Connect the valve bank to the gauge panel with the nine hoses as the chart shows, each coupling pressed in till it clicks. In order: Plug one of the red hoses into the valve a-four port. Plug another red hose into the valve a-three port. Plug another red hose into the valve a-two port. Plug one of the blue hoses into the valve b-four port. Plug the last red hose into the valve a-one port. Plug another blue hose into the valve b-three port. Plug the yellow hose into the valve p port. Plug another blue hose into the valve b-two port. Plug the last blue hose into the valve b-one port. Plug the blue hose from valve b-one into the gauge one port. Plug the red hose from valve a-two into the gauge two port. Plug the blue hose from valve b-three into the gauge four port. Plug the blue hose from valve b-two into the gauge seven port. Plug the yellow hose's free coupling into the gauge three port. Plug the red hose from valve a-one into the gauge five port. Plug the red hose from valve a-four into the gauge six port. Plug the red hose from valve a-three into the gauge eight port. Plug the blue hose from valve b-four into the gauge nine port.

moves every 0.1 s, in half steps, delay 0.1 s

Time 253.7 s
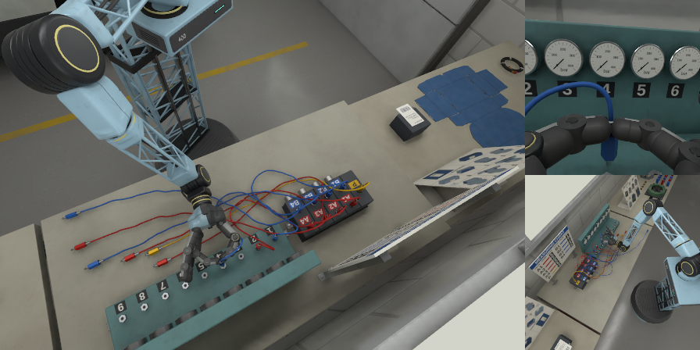C564 R483691272537500407407500463000t500487658i530597675m500509661r470598674e412585348

Rt500513492i500493503m500479486r500492504
R500500500t500512493i500496502m500481488r500496502
Ri500500499r500499500
Ri500502499r500502499
R502506500
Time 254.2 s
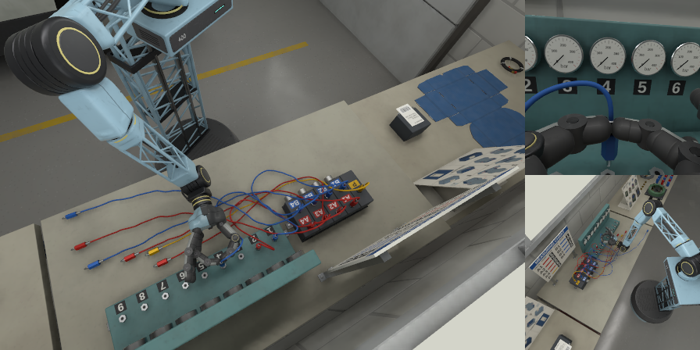C564 R483691272537501407407500463000t500487659i530592677m500509661r470592677e412585348

R502512500
R500516500502500498500
R500516500
R500516500i500501500r500501499
R500516500
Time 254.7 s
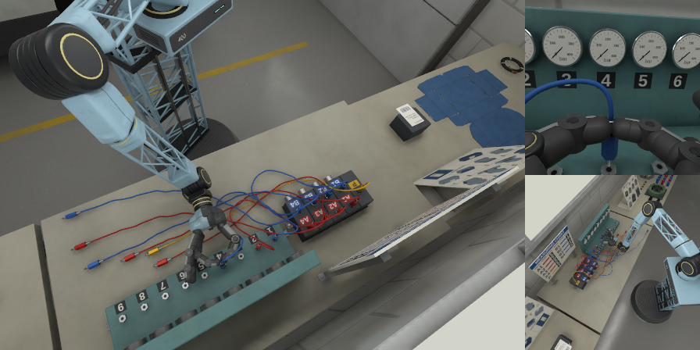C564 R483695272537501407407501463000t500487659i530594677m500509661r470593677e413588348

R500516500
R500514500
Rt500513491m500479486r500501500
Rt500515490m500476483
R500506502t500517488m500473480
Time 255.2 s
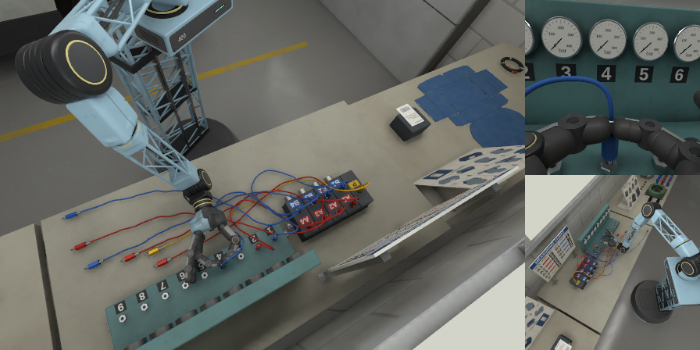C564 R483697272537501407407501463000t500487659i530594677m500509661r470595676e413590348

Rt500519486m500470477
Rt500521485m500467474
R500510500t500523483m500465471
R500516502m500465470
R500518502
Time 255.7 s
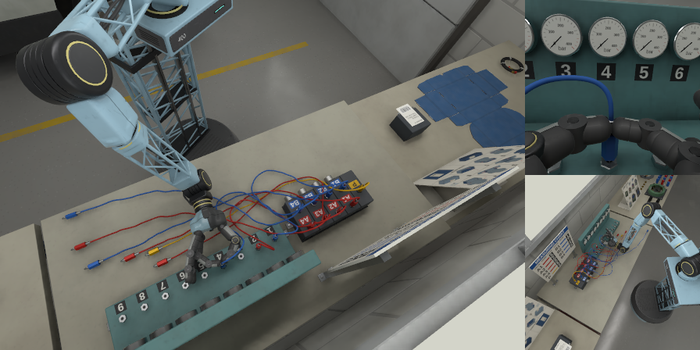C564 R483698272537501407407501463000t500487659i530594677m500509661r470595676e413591347

R500524502
R500526502
hold
hold
hold
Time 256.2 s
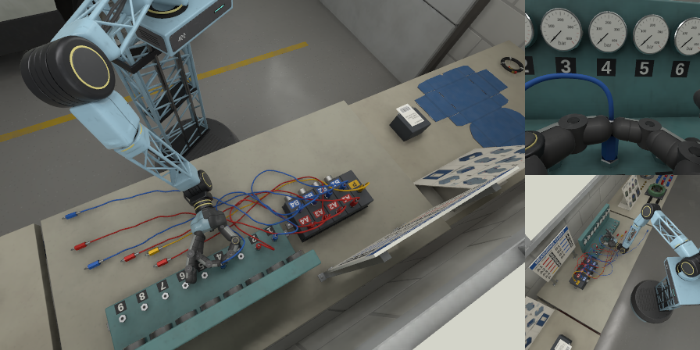C564 R483699272537500407407501463000t500487659i530594677m500509661r470595676e413593347

R500508500
R500502500
R500498500
R500496500
Rt500521484m500466472r500499500
Rt500518487i500498501m500470477r500498501
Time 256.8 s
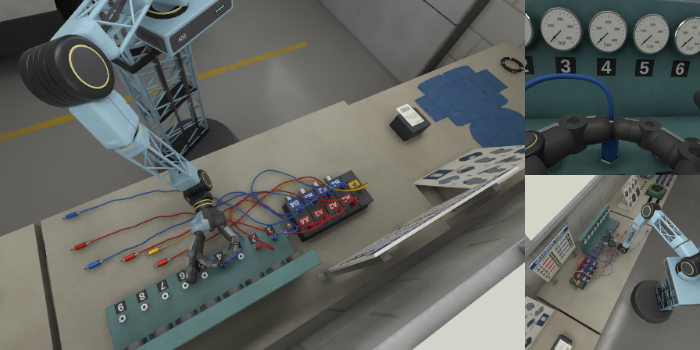C564 R483699272537501407407501463000t500487659i530593677m500509661r470593677e413592347

Rt500520485i500499500m500469475
Rt500522484m500466472r500500501
Rt500523483i500501499m500465470r500501500
Rt500512492i500501500m500480487
Rt500499500i500500501m500499500r500499500
Ri500499501m500501500
hold
Rt500499500m500501500
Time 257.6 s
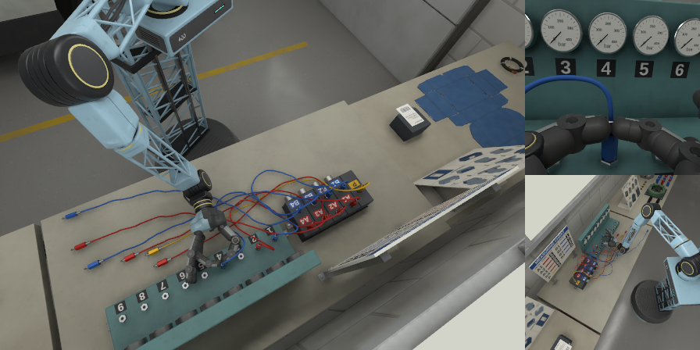C564 R483698272537501407407501463001t500486659i530593677m500510661r470593677e413592347

Rm500501500
Rt500494500i500502499m500506500r500502499
Rt500491499i500516492m500511499r500516491
Rt500489499i500519490m500511499r500520489
R500500502t500493499i500517490r500522487
Rt500497500i500512491r500517488
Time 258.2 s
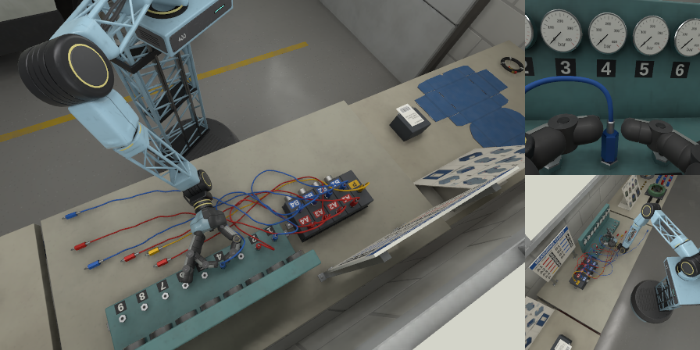C564 R483699272537501407407501463022t500476658i530610669m500521660r470612667e413592347

Ri500510492m500501500r500512491
Rt500501500i500511491r500507494
Ri500509493r500504497
R496500510
R490500528r500501499
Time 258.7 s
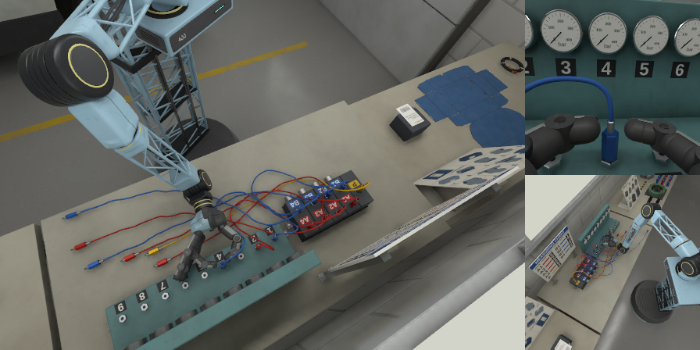C564 R483699273537501407407501463022t500476658i530625657m500522660r470624657e413592347

R478498554
R469492578
R463488592502496502500
R461482596508488502500
R455476586510478506500
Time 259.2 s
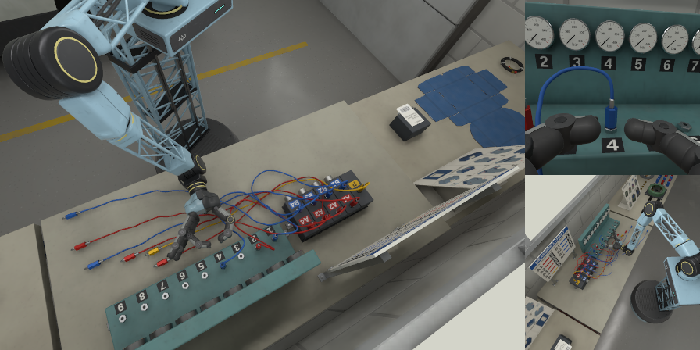C564 R476697292540504408408501460022t500476658i530625657m500522660r470624657e407586349

R447474568510468510500
R434476543506464516500
R420482515504464520500
R412488495502464522500
R412492483500466526500
